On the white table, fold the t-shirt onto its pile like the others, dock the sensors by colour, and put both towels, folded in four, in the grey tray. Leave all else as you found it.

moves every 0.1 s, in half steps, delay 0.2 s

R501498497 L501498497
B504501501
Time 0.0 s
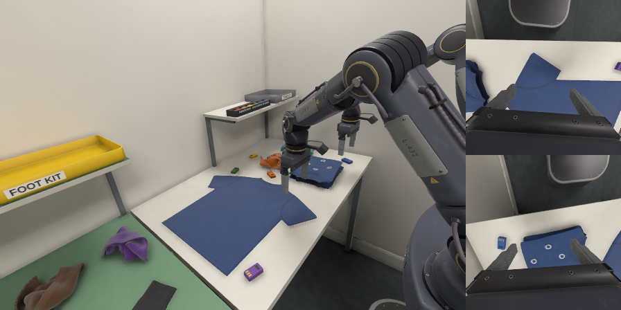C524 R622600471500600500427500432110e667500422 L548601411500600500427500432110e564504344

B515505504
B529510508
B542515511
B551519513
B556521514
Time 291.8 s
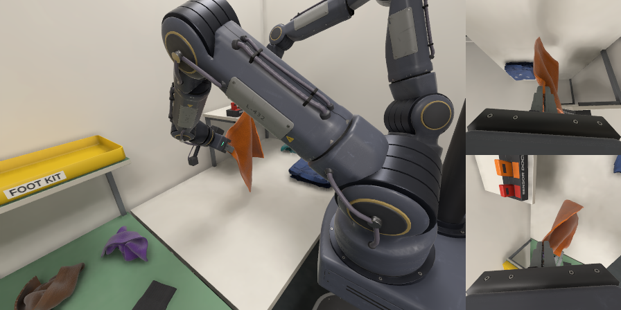C524 R514532461447584507574550455002e604460410 L492569429548565559429489569003e494485338

R497530499490508495500 L461484482486496525500e533472507
R497530497490508495500 L461484482488496524500e531476510
R495530498488506496500 L463484482487496522500
R495532498488506496500 L463484482487496522500
R495532498490508497500 L464484484485498523500
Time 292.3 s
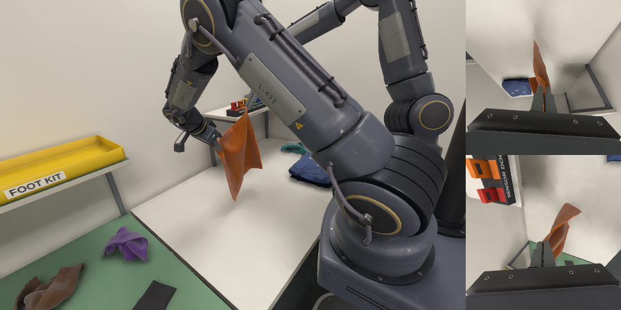C524 R513540462451587502572542445002e598462412 L481565424531580551429484569003e502478339

R497532497490508497500 L465484485485498523500
R495532498490508495500 L465484485485496523500
R495534498488508496500 L465484485488496524500
R494534496488508496500 L467484487487496522500
R494534496490508497500 L470482488487498522500
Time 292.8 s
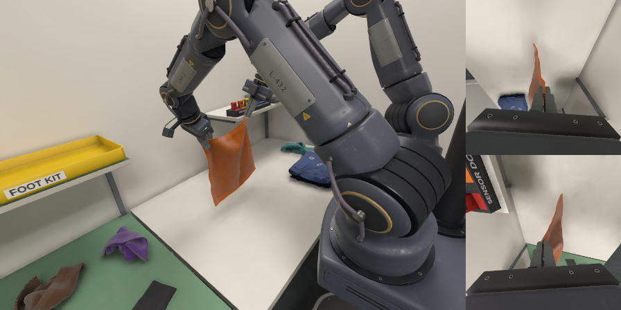C524 R511549461454589497570534437002e592466415 L472562420513590541431479569003e508474341

R494532496492508496500e470514507 L472484489487498522500
R496528495492506496500e472514506 L475486490488498519500
R497518497493504498500e479512506 L483490494492498514500
R499512498e488508507 L492494496496498508500
Re493504505 L497496497
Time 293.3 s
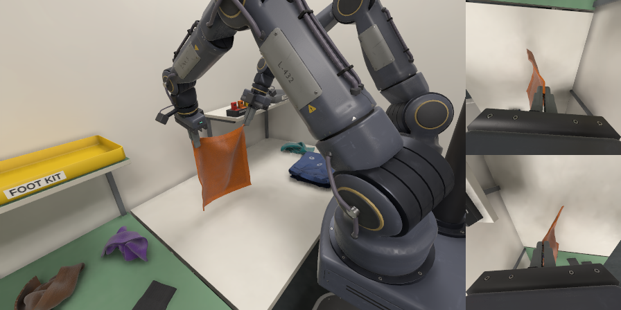C524 R509557461456590492567527430002e586469417 L465558418497595531434475570003e513472344

hold
L501498497501500502500
hold
hold
hold
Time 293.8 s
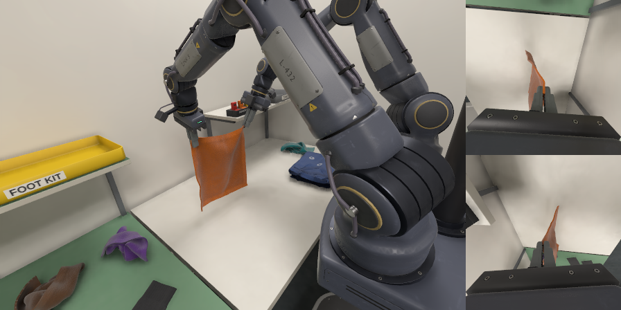C524 R509558461456589492566526430002e586469417 L464558418495595530434474570003e514472344

hold
hold
hold
hold
hold
